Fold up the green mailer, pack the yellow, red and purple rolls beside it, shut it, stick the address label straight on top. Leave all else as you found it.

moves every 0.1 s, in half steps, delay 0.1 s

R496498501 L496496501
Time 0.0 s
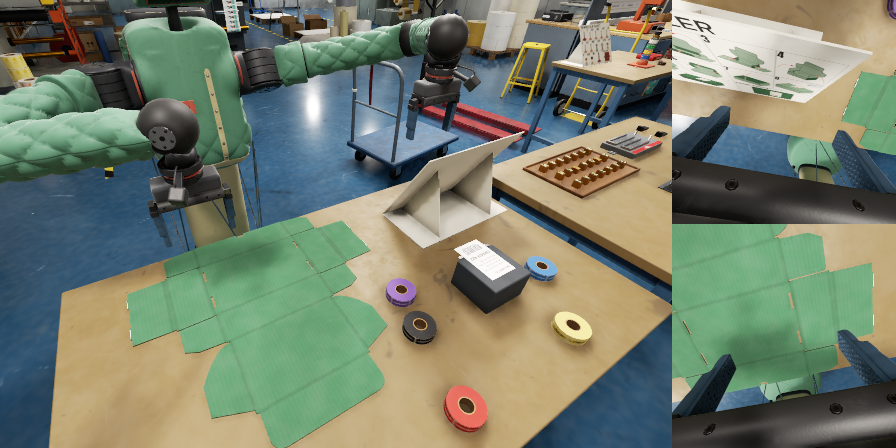C538 R435607377500600500412500452110e310568373 L562586453500600500412500452110e568550578

hold
R499498504501500498500
R503498510503502497500
R506498513507504494500e504504499
R509500518510504491500e502502499
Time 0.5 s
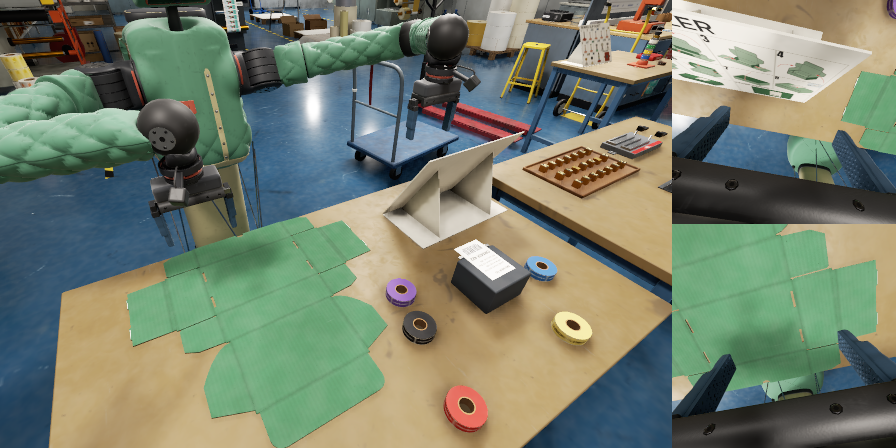C538 R436608378502600503412503453110e310569373 L562586453500600500412500452110e568550578

R511500524513506488500e500502500
R515500531515506487500e502504499
R519496536519508486500e504508499
R522494541522510483500e502508499
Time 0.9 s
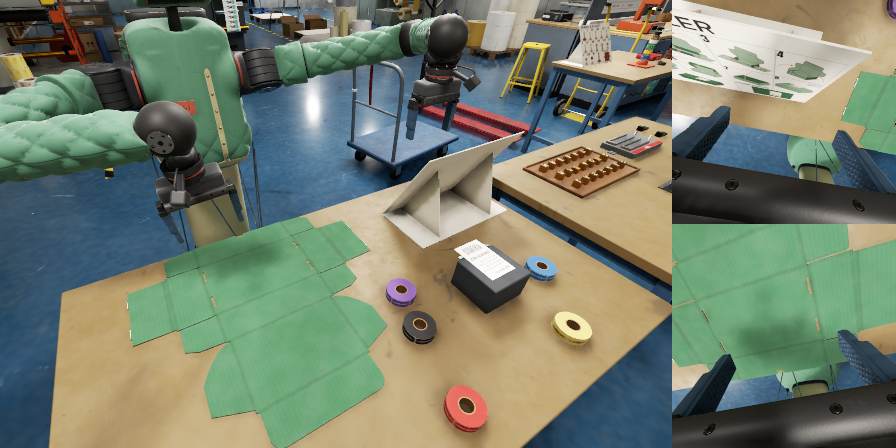C538 R439608383509599511411513457110e308568373 L561586453500600500412500452110e568550578

R525490545527514480500e498504501
R526488549529516479500e496502501
R527482552534518480500e496504501
R530476554536520479500e492510500
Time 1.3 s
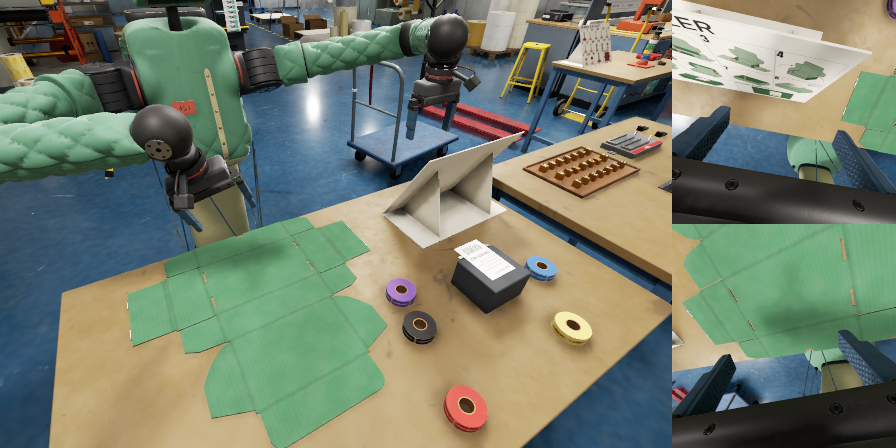C538 R445606392524593528410532471110e306568373 L562586453500600500412500452110e568550578

R532470553540524478500e490512501
R536460552543528477500e488508501
R535458548548530478500e492508502
R537446541550532479500e486506502
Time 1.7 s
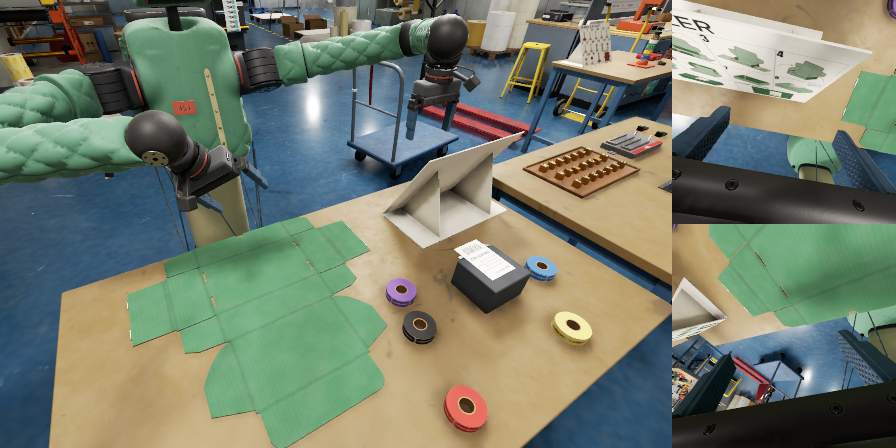C538 R452601403543578546413549498110e303568374 L561586453500600500412500452110e568550578

R535440536555536480500e484510502
R534434526557538482500e484510502
R535432513560540485500e484506502
R533430499563542486500e484508502
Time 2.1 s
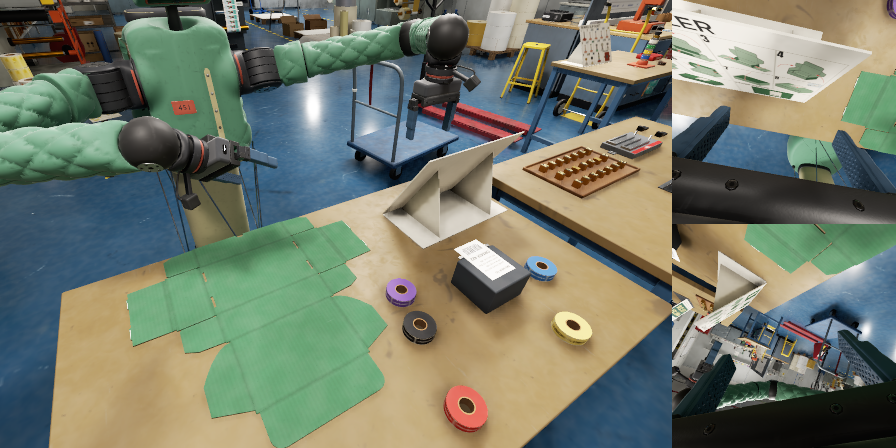C538 R460588409565551557425552539110e299568375 L562586453500600500412500452110e568550578

R529430485565546488500e487512504
R527432470570548490500e480514504
R523440456571550492500e487512504
R518442441573552494500e487508504 L498494501
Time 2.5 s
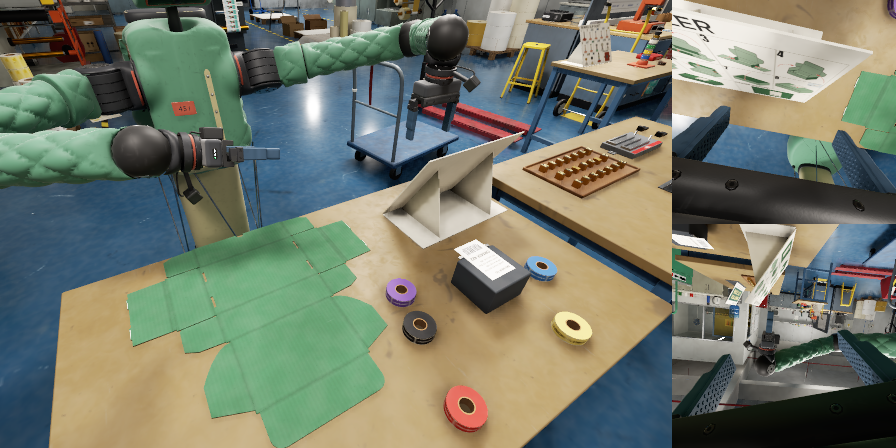C538 R467575405585520549447528580110e294568376 L562586453500600500412500452110e568550578

R513454430574552498500e484512502
R509466423575552499500e494510502
R507476417577552501500
R506488413580552504500
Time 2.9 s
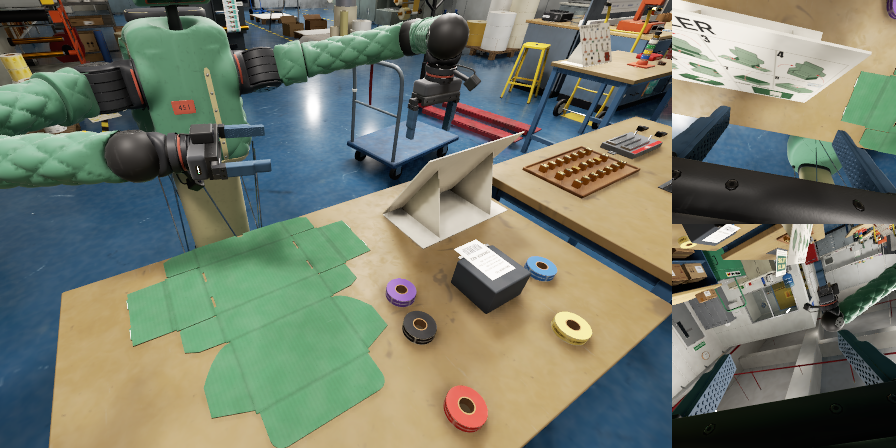C538 R470567388599500516485474595110e289567378 L562586453500600500412500452110e568550578

R506494417581550506500e513498496
R503506430577548509500e519494495
R499520440576546510500
R498528451574542512500
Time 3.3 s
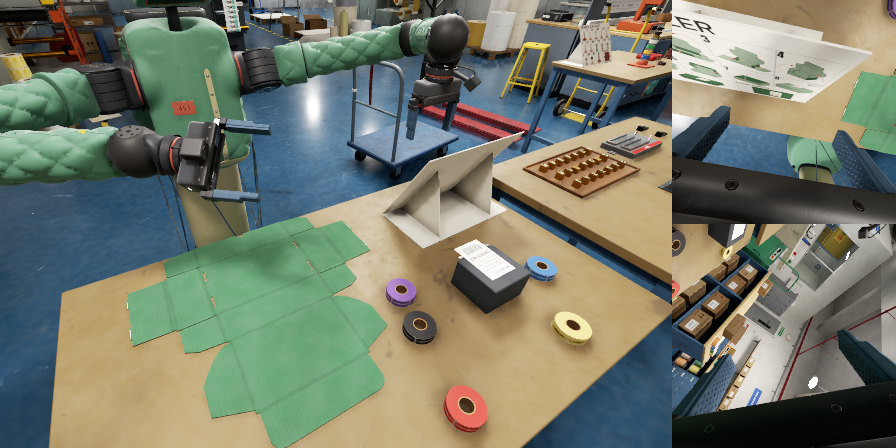C538 R472568374599505486513431572110e290566377 L562586453500600500412500452110e568550578

R495538460573542515500e533486493
R490542472569540516500e533490493
R480554483566540519500e531494493
R475556493564540521500
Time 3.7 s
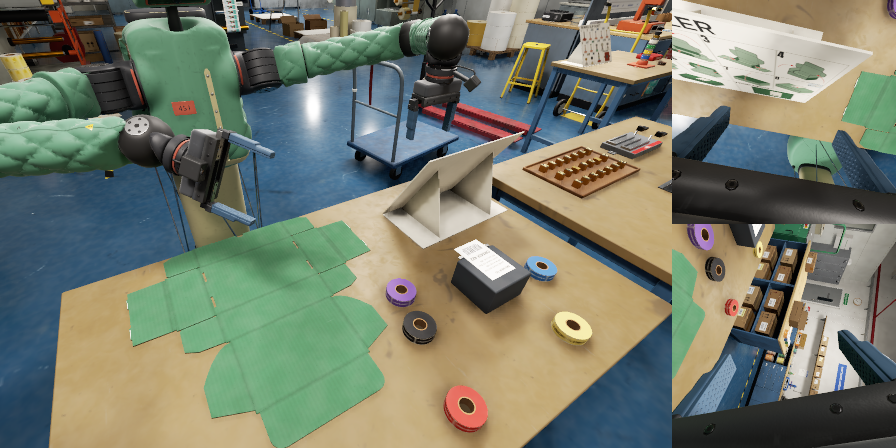C538 R471576366590527466535409522110e294564376 L562586453500600500412500452110e568550578

R470560504561538524500
R465558514555536526500
R455558519554536528500
R449558525550534529500
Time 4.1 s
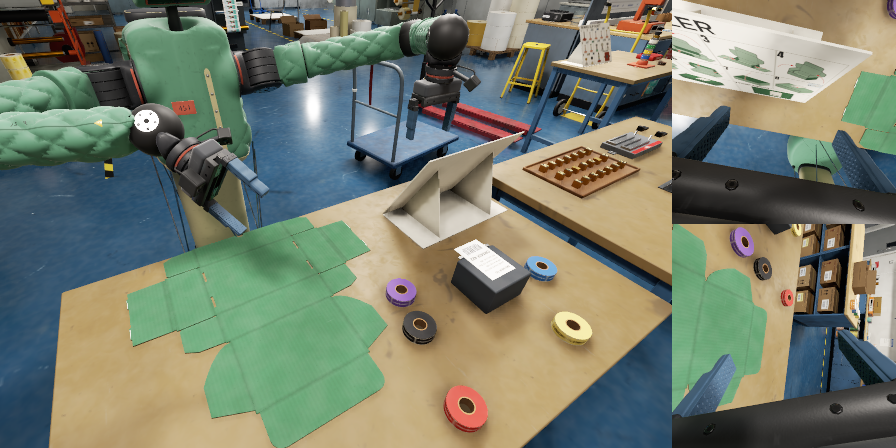C538 R464589367573557462550418473110e298560376 L562586453500600500412500452110e568550578

R444556529544532531500
R438552532540530532500
R432546532538528533500
R430540532534526532500
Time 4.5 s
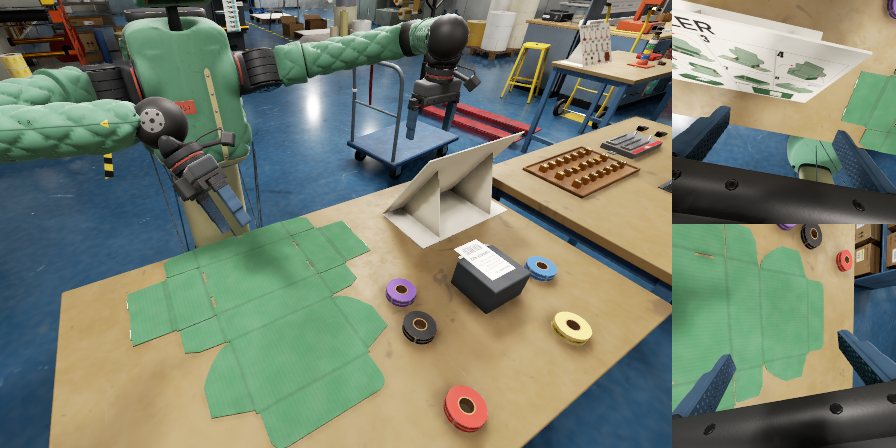C538 R453600373550581469555443439110e300558376 L562586453500600500412500452110e568550578

R428536533530524533500
R432530532528522532500
R434524531525520530500
R439516528520518527500
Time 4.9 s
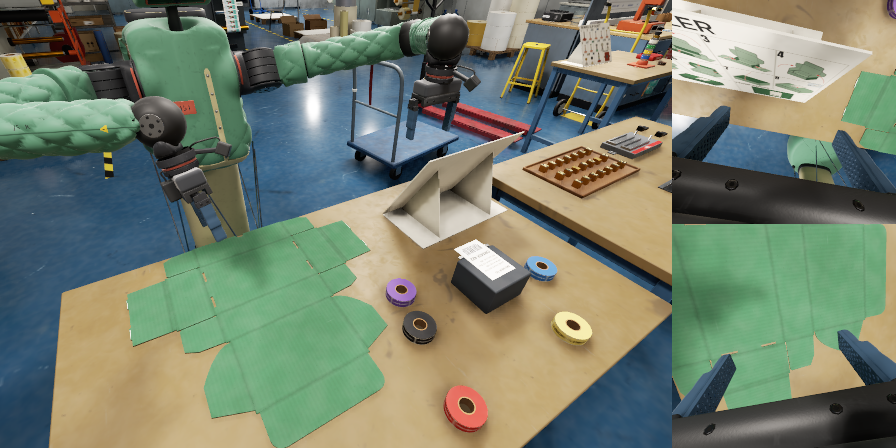C538 R439608380526595482552470420110e299556376 L562586453500600500412500452110e568550578

R445512524517514524500
R452508522514512521500
R459506518511510518500
R469502515510506514500
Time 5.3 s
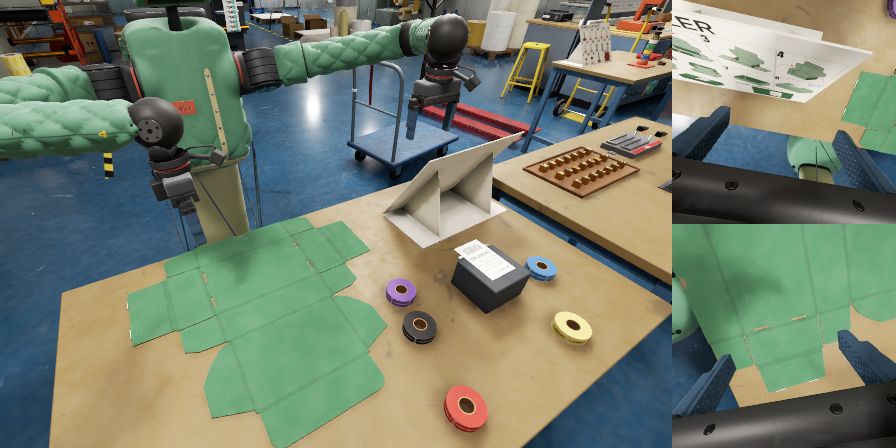C538 R429611385509599491547488412110e298555377 L562586453500600500412500452110e568550578

R474500512507504510500
R483498507504504507500
R490498503
R496498501
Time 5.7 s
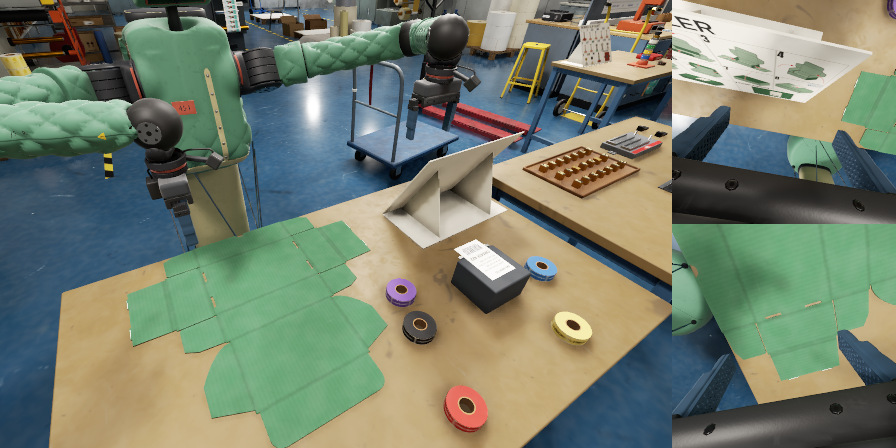C538 R424611387502600496544495410110e298555377 L562586453500600500412500452110e568550578

R496498501
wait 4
R496496501
hold
R496496501
R496496501
hold
hold
B491500500
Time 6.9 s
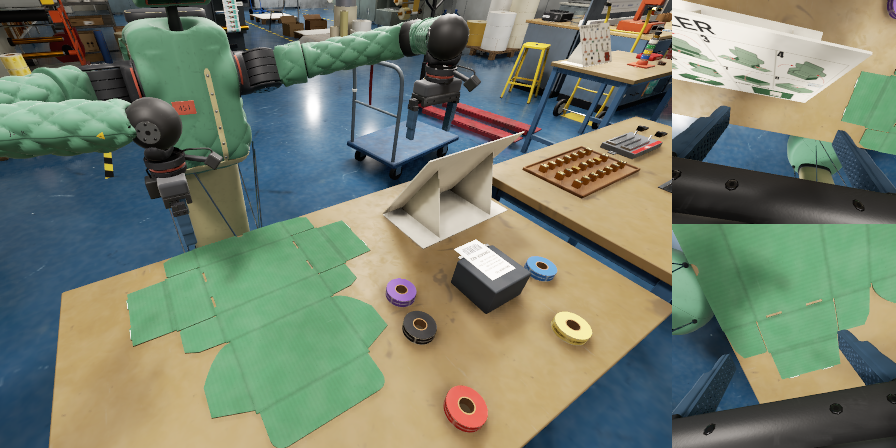C538 R424611387502600496544495411110e297555377 L562586453500600500412500452110e568550578

B476500500
B462500500
B455500500
B455500500
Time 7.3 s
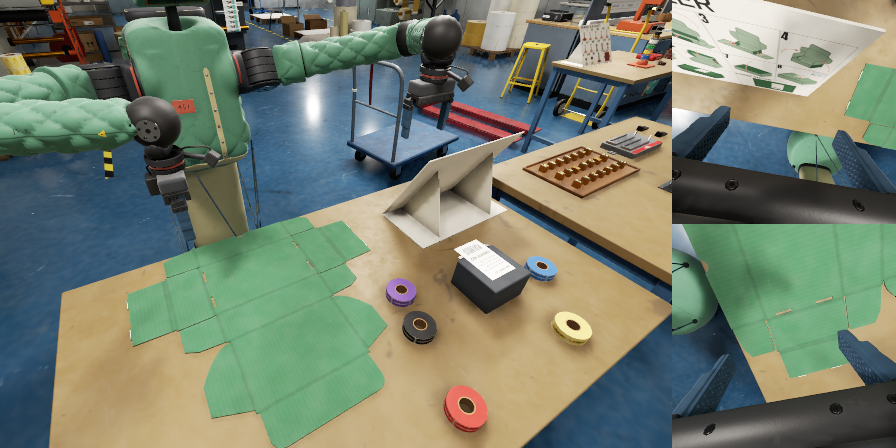C538 R421612393502600496544496411110e293555384 L558587460500600500412500452110e564550586

B467500501
B483500501
hold
hold
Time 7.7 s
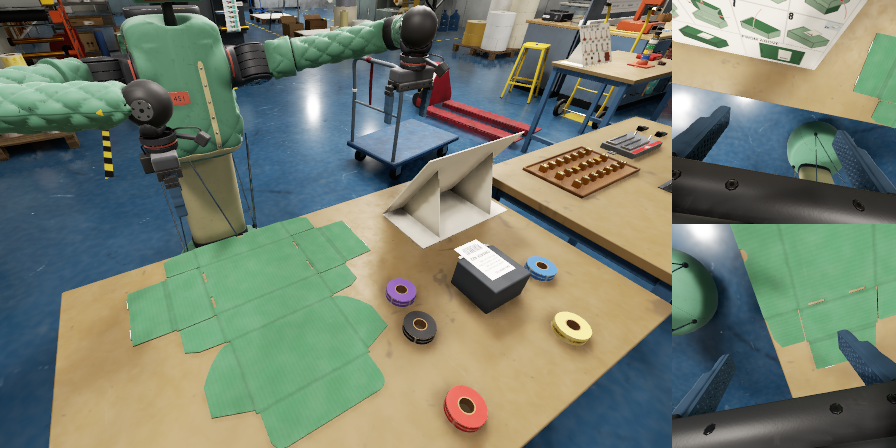C538 R413610407502600495545495411110e288555396 L551586473500600500412500452110e558550597

hold
hold
hold
hold
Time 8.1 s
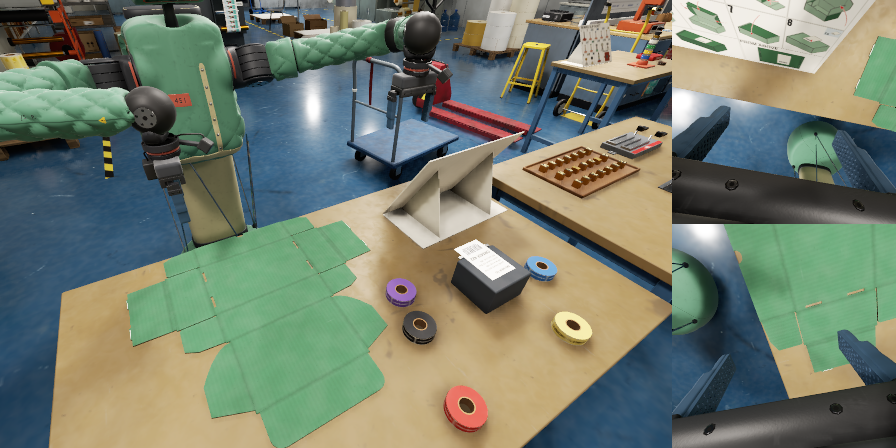C538 R414611406502600496545495411110e287555396 L551586473500600500412500452110e557550598

hold
hold
hold
hold
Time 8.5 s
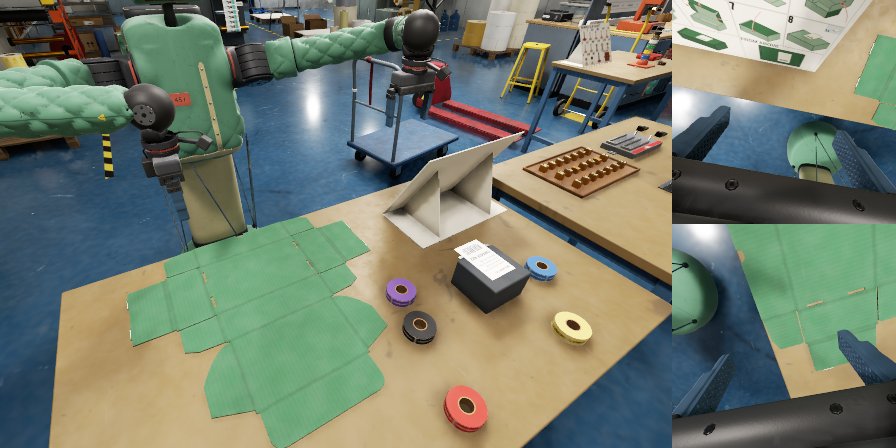C538 R414611406502600496545496411110e287555396 L551586472500600500412500452110e558550598

R510518512 L474508480496512501500
R524542518 L449524454494524502493
R541572526 L427542425492536502500
R547584526e566538483 L417550412490542503493e503496416
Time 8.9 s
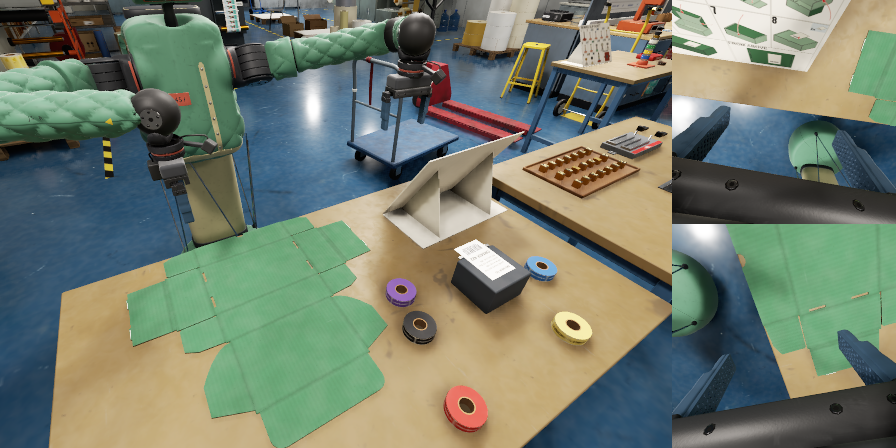C538 R416615408502600496545495411110e290557395 L547589468499600498409498459106e558550594

R548592530e568542485 L407552408488544503500e499494411
R542588530e563546486 L405550408486546502495e497502403
R530580527e549546490 L404550411486546502500e496512397
R519562515e534538495 L403550409487546504496e493512396
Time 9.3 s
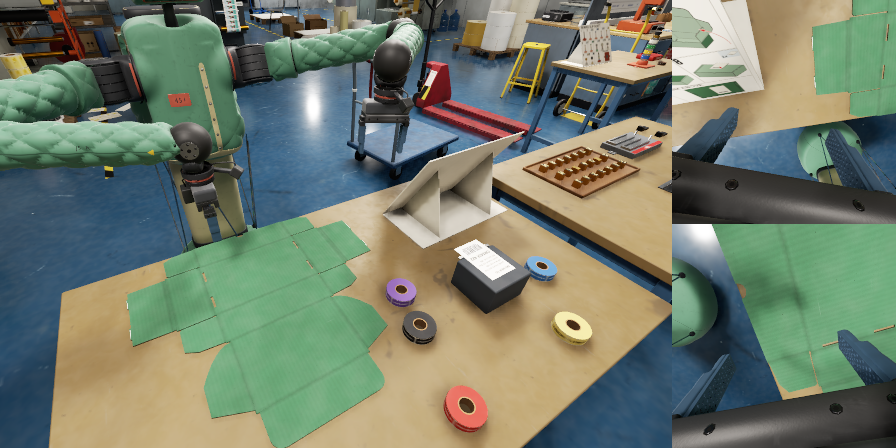C538 R427636414501600496545496411110e304566392 L527601447495599491400495493094e558550574

R509538508e519526495 L403552407487546504500e487514389
L404552405488548503496e484520384
L405550408488546503500e480526385
L403552407487546504496e475532384
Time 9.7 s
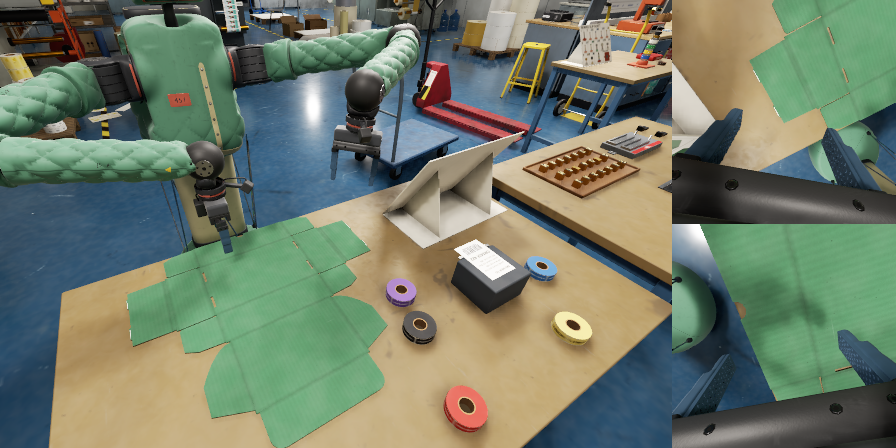C538 R429643415502600496545495411110e306569391 L508613428489598486404493527086e555552553

L405552408487546504500e471536385
L405552408487548504495e467544385
L405552407487548504500e460546380
L405556408486546502496e454550384
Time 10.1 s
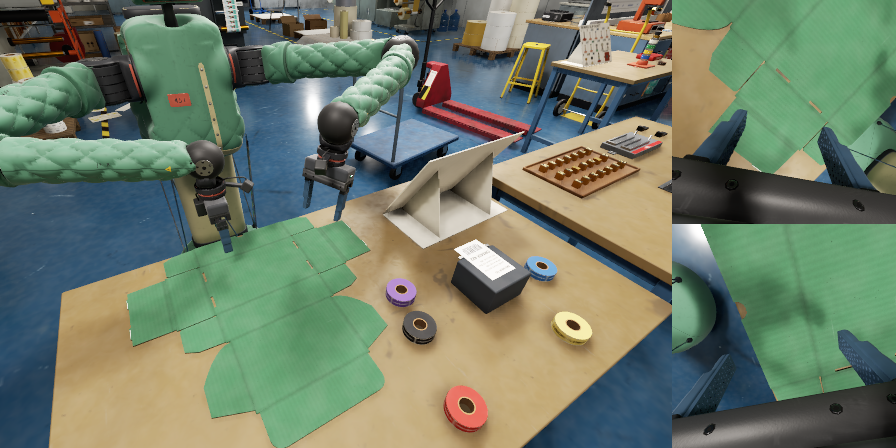C538 R429643415502600496545495411110e306569391 L491623411482597483416493554077e551557537

L408558410486546502500e452558391
L412562417487546504497e446562393
L429562433488540503500
L449554452490530503500
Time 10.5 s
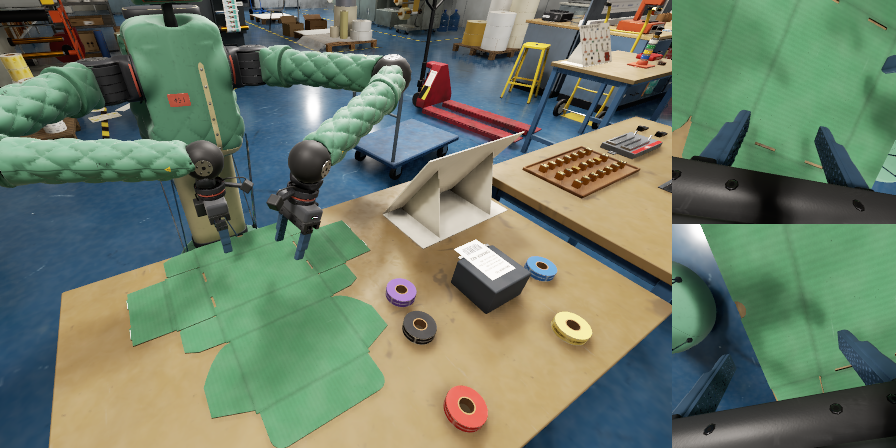C538 R429643415502600496545495411110e306569391 L470637391473595483441498581070e540569512

L474530476494518502500
hold
L501496502
L501496502
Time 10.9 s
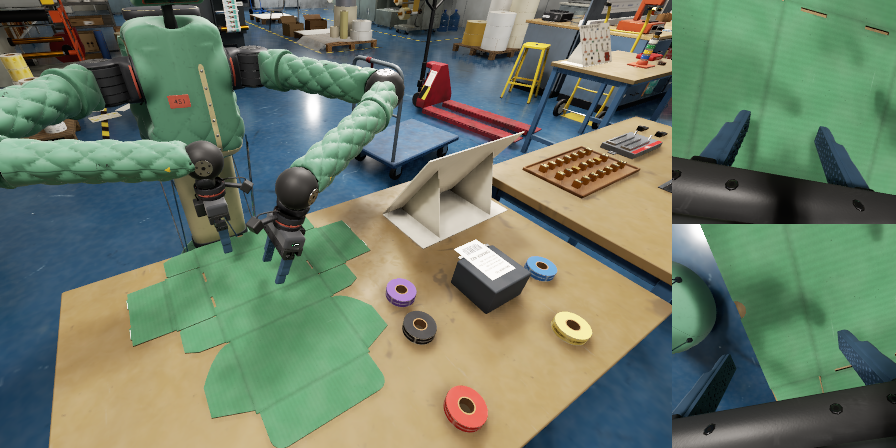C538 R429643415502600496545495411110e306569391 L466643386470594484451499587070e537573508

hold
hold
R501498502 L501496502
R501498504
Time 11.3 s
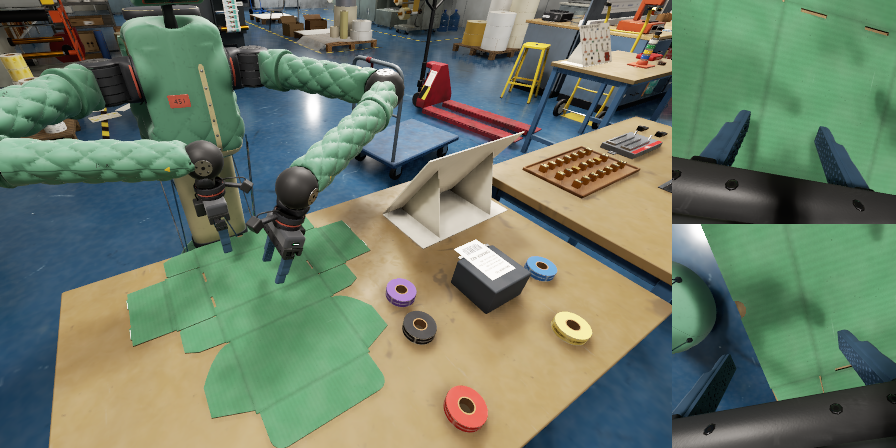C538 R429643415502600496545495411110e306569391 L465643386470594483451500587070e537573508

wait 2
L499496502
hold
R500504500 L499510502
R502518499502500499500 L501536504498500499500
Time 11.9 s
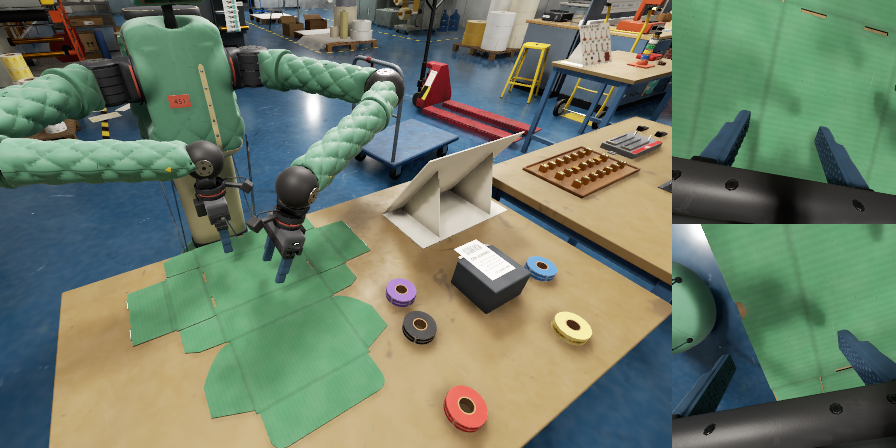C538 R429643415502600496545495411110e306569391 L466643386470594483451500587070e538573508

R502528499 L501550504e493532490
R502532499 L501540504e493524490
R502524499 L501520502500500500500
L499516502
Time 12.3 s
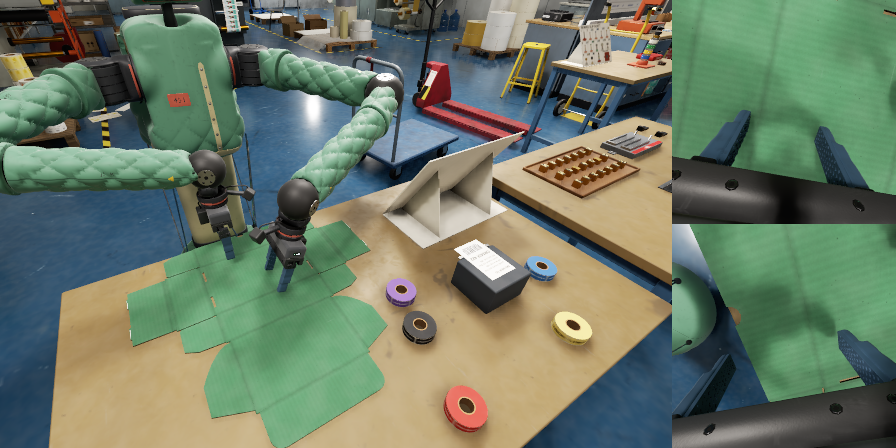C538 R430649415502600497545496411110e307572391 L466651387470594482451501587070e537576508

L499516502
L499520502
R500500500500498500500 L499522502
hold
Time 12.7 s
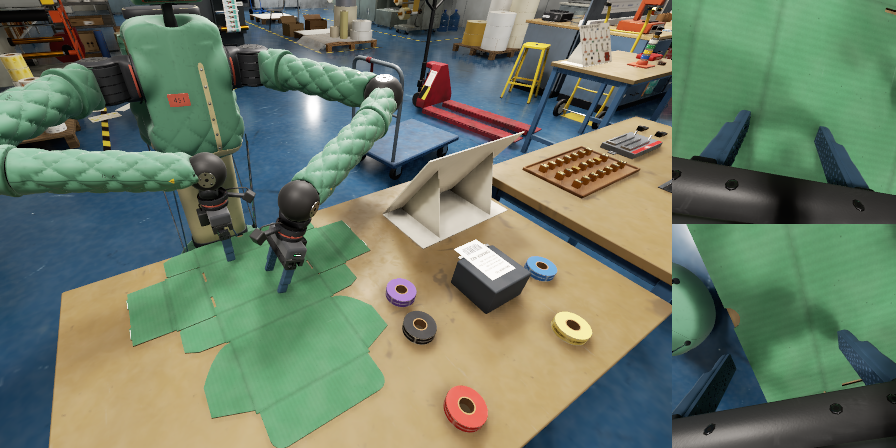C538 R430650415502600497545496411110e307573391 L466652387470594483451500587070e537577508

hold
hold
R501506502500502500500
R500512500
R503510497498502501500
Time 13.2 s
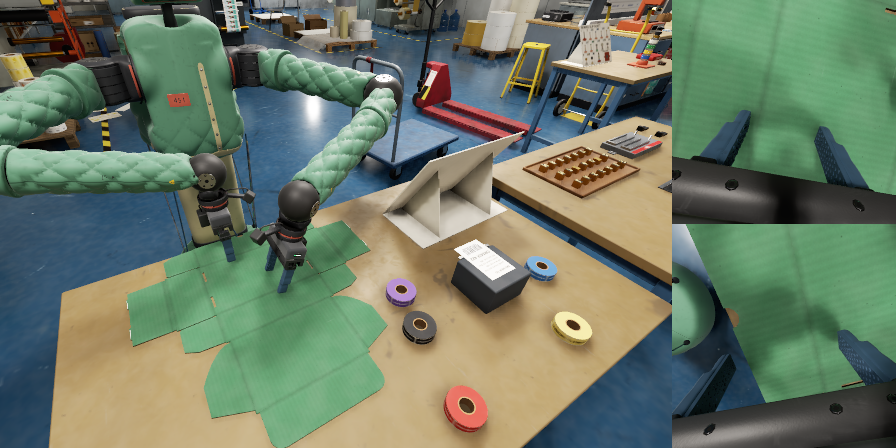C538 R430651415502600497545496411110e307574391 L466652387470594483451500587070e537577508

R504502493
R506498492
R504496493
R505496495
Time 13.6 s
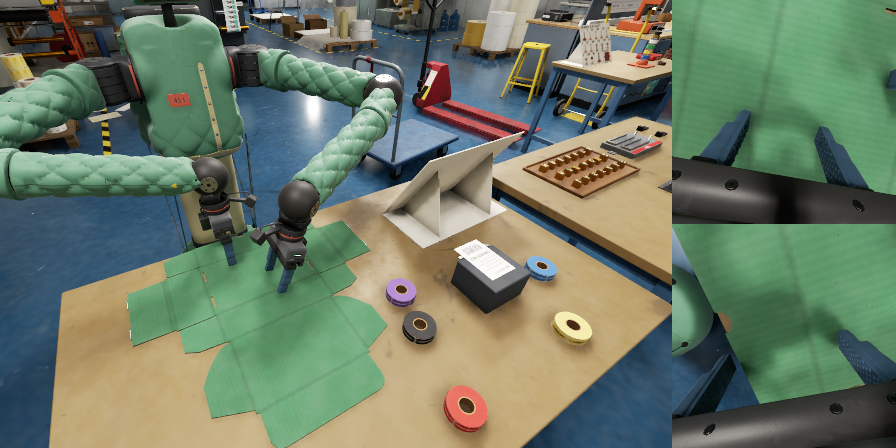C538 R431652413502600496544495410110e308575391 L466652387470594483451500587070e537577508

R503496495
R501498496
R501498498500500500500
hold
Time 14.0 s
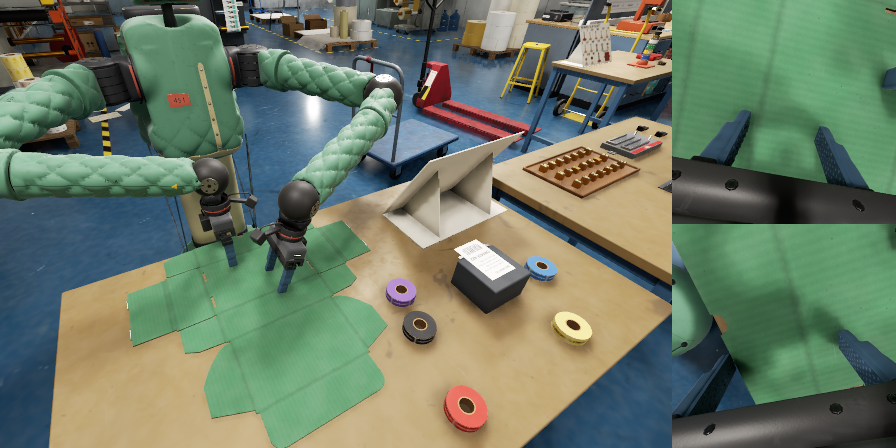C538 R431652413502600496544496410110e309575391 L466652387470594483451500587070e537578508

hold
hold
R501496496499500498500
R501496496503500489500
R501494496509500479500e457518504
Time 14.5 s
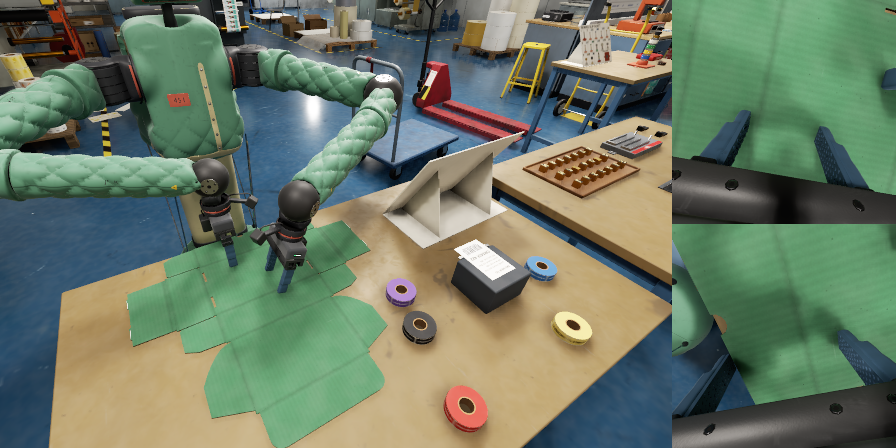C538 R431652412502600497545496411110e309575391 L466652387470594483450500587070e537578508

R501492496513500471500
R503492497513498471500
R506496500505486480500
R512492505495476489500
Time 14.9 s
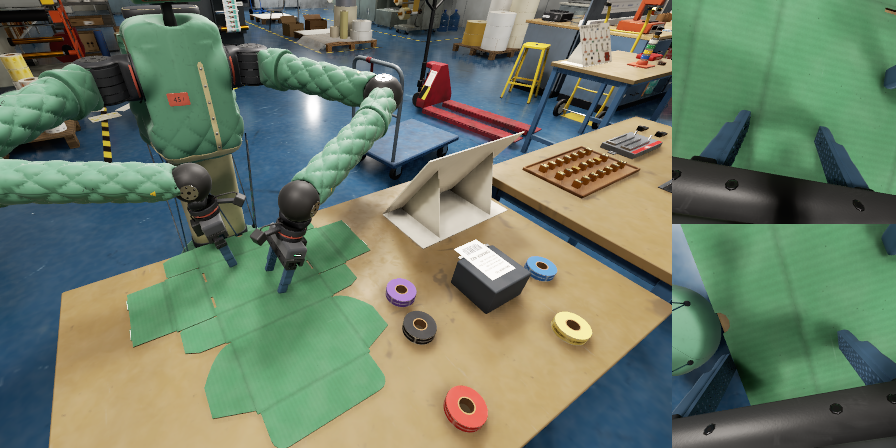C538 R431652412520598506545496411110e298579392 L466652386470594483450500587070e537577508

R512484507482478488500
R507478504472488481500
R502472501468496476500
R501470502466498476500e476494505
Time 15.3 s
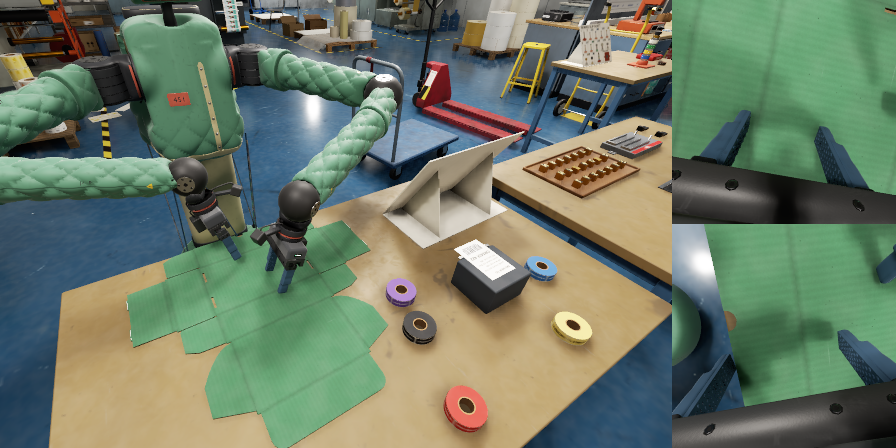C538 R433648413531595493555476420110e293579393 L466652386470594483450500587070e537577508

R502466501467500480500e482492503 Le493522490
R504462499469500480500e487494504
R505454496472502483500
R508454491475504486500
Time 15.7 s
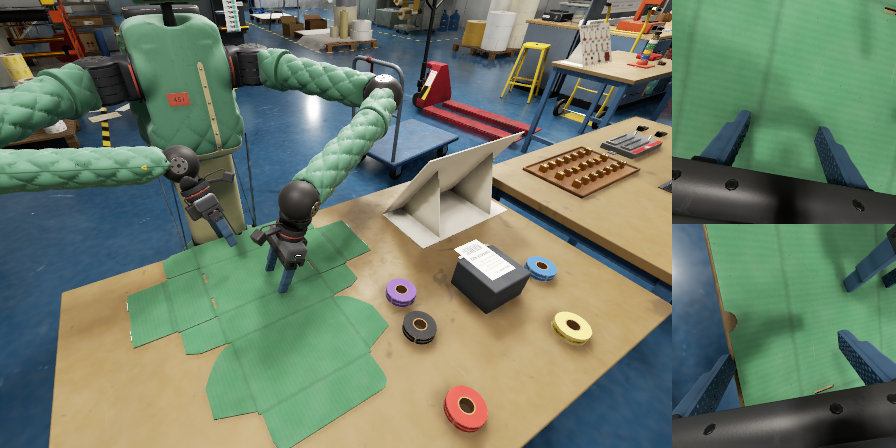C538 R433643413542588476551456426110e290577394 L466651386470594482450500587070e537578508

R509454487479506493500
R513454480483508499500
R515456473487510504500
R518464468489512505485
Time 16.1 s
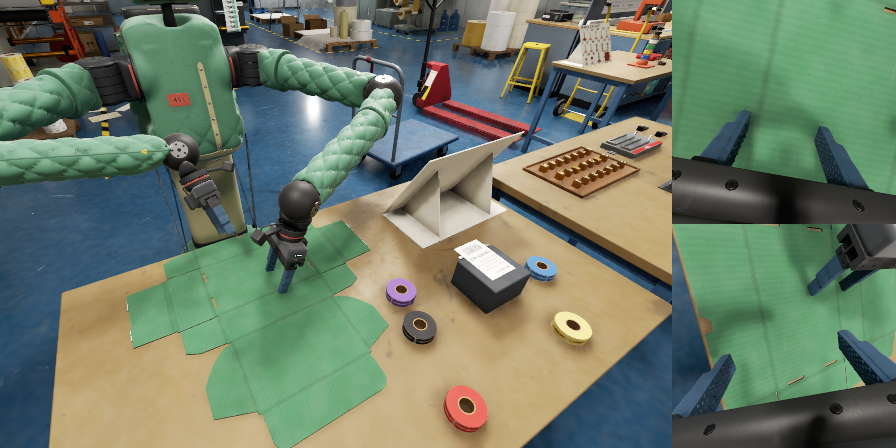C538 R435634410543582463546444431110e291575393 L466652386470594483450500587070e537578508

R516478462490516509500
R518492460493518510470e550484492
R521506457498516513500e554488493
R526520453504514515478e554498493
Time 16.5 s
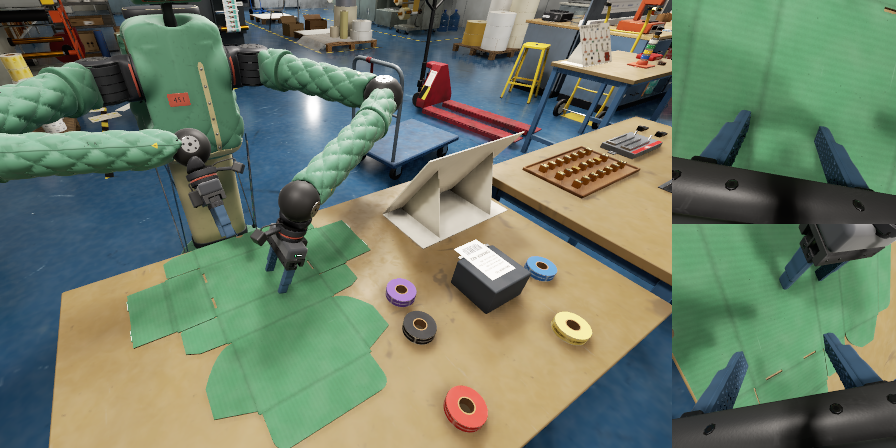C538 R438630402534582454542443429080e299570392 L466652386470594483450500587070e537578508

R527538455511508516500e550514494 Le493514490
R523550462516502514490e538524495
R514546475520500511500e529526494
R506540486517500510500e523522500
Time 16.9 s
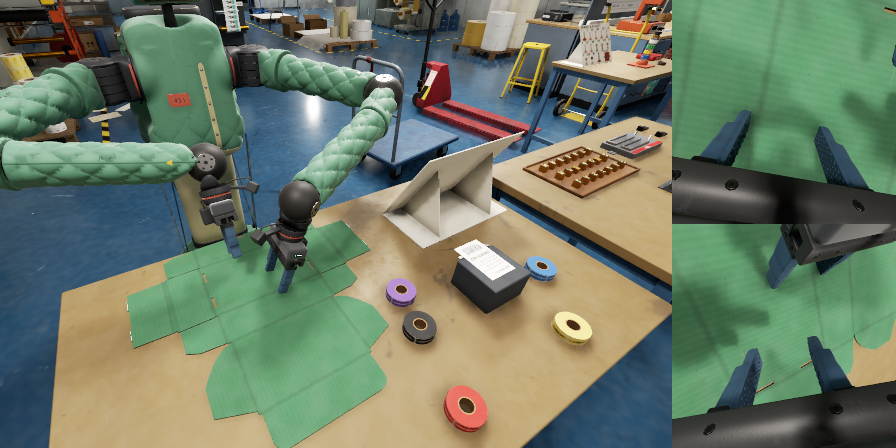C538 R443639393523589460544454423050e308571391 L466652386470594483450500587070e537577508

R504524493512500507500
R503518495510500505500
hold
R497498505503500503509
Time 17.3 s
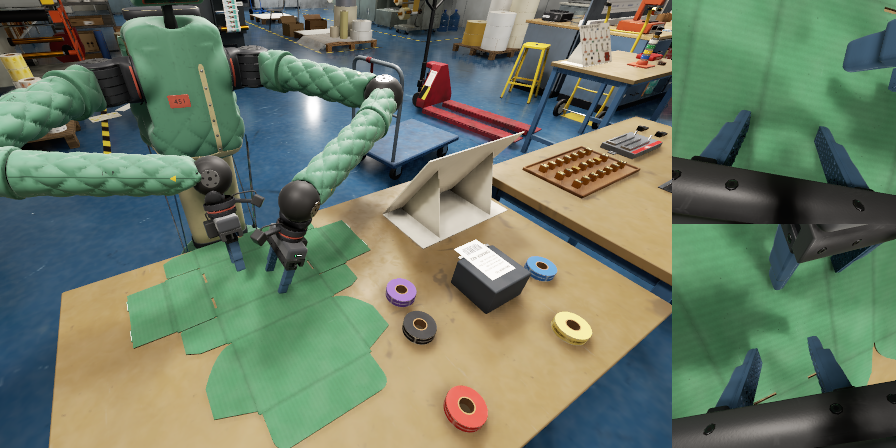C538 R444644391518593469546464419050e311573391 L466652386470594483450500587070e537577508

R484474530510500507500
R467454553520500511528
R450462558527500515500
R435488548530500516513e470498502
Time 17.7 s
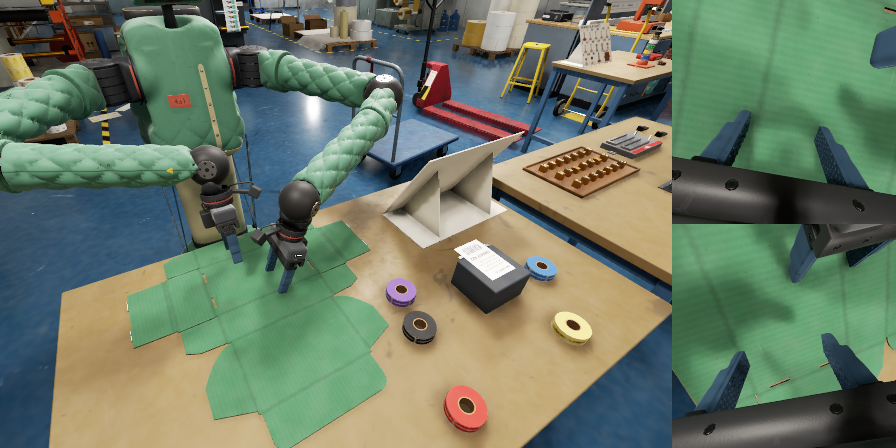C538 R440639398513597477547474416078e310571391 L466652386470594483450500587070e537577508

R421518521527500515500
R409532495520500513507
R406538471515500508500
R409532457510500505507e423522514
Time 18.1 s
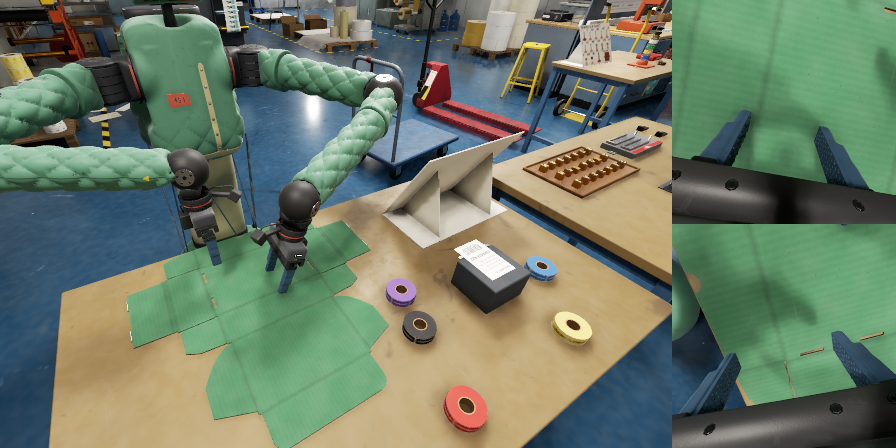C538 R424643400503600494549493413098e299572392 L466652386470594483450500587070e537577508

R411530451510500505500e427516515
R417526451507500504500e438512516
R447516467e465510510
R480502487501500502500e492506502
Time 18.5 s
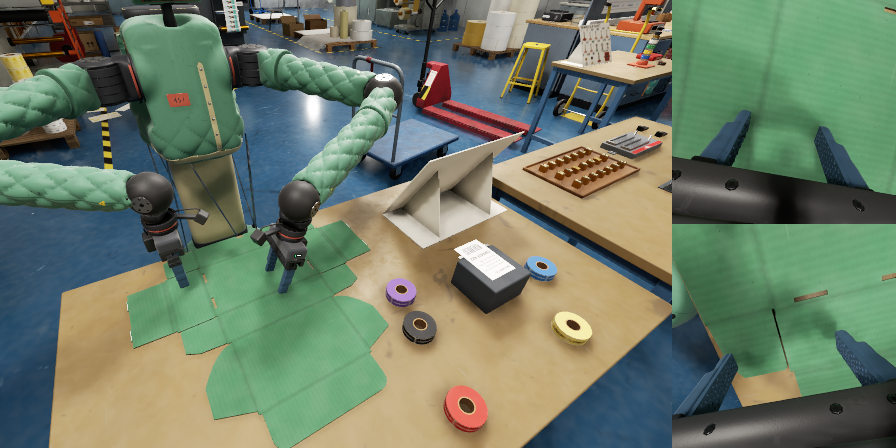C538 R405649390501600500549500413105e281576396 L466652386470594483450500587070e537577508

hold
hold
hold
R501498502
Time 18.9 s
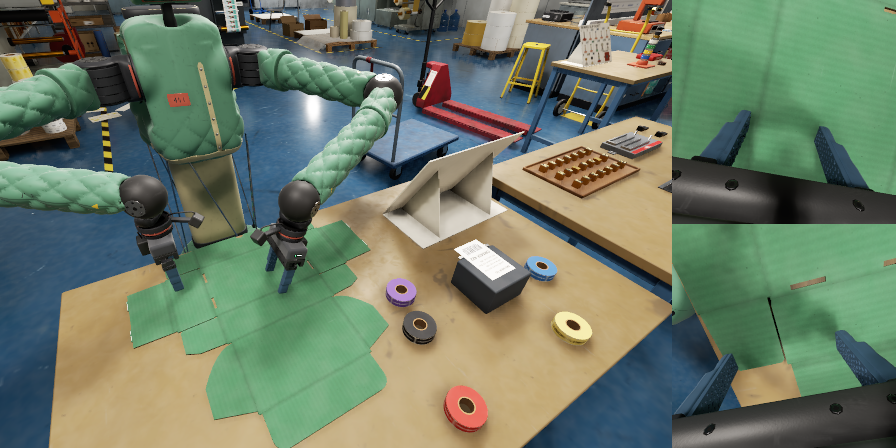C538 R405649390500600500549500413105e281576396 L466652386470594483450500587070e537577508

R501484504 L495520504
R505462509498500499500 L495514504500500500500
R518450526493498490500 L491512505
R537458558485492477500 L486510508
R550472581479488469503 L479510514
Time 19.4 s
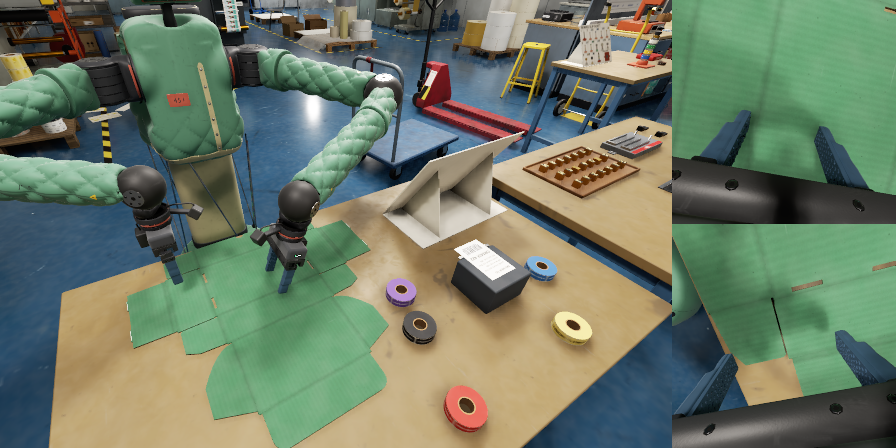C538 R407643392503600498550497413105e280574396 L466652386470594483450500587070e537577508

R557480592475488463500e508514498 L474510518
R558484594477488463504e513514494 L472510518500498500500
R558486594477488463500 L475510515
R547502578481490470500 L482512509
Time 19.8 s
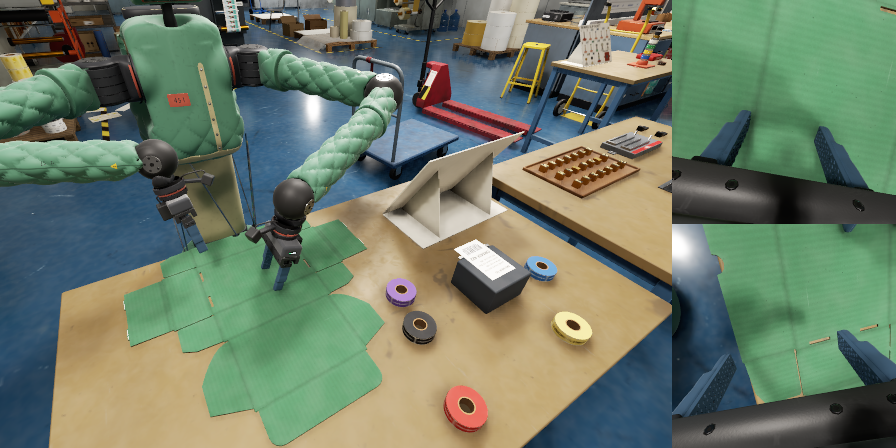C538 R419638411530594482553468421109e281576396 L462651389471594483450500586070e537576508

R531526551486492481500 L489516505498500501500
R516534527493496490500 L495518504
R505522511 L496520501
hold
